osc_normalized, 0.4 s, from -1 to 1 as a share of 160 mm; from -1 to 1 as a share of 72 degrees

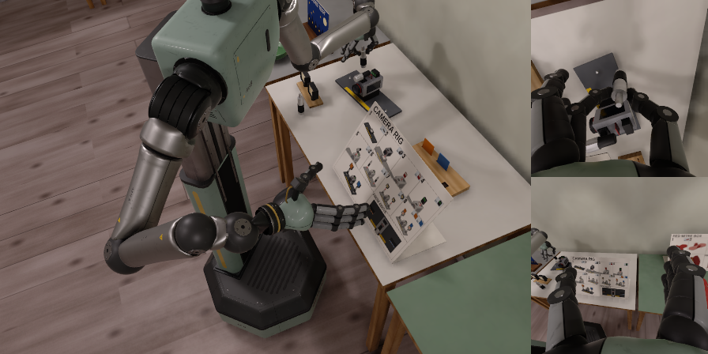R 418 -240 1309, 55 80 -23, 82 -57 -1, 126, tips 0 -75 145, 23 74 147, 0 74 147, -23 74 147. L 211 704 919, 2 10 -99, 88 48 7, 14, tips 0 17 144, 23 -77 145, 0 -15 146, -23 -85 143. Base. Camera 584 -762 2082, -33 52 -79, 91 41 -11

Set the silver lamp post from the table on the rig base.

[0.000, 0.007, 0.001, 0.000, 0.000, 0.000, -1.00, 0.000, 0.000, 0.000, 0.000, 0.000, 0.000, 0.000, 0.000, 0.000, 0.000, 0.000, 0.000, -0.236, -0.169, -0.058, -0.070, 0.016, 0.152, 1.00, 0.000, 0.000, 0.000, 0.000, 0.000, 0.000, 0.000, 0.000, 0.000, 0.000, 0.000, 0.000, 0.000, 0.000, 0.000]
